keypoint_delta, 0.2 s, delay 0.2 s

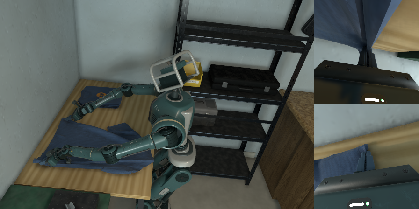R -551 1195 1509, -81 58 5, 6 -1 100, 2. L -576 1195 1075, -82 57 4, -5 0 -100, 3. Base. Camera 2025, 5 55 83, 100 -9 0

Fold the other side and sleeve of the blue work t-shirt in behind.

R499505501500499506499499497 L498504498499500504499500495 B500500500
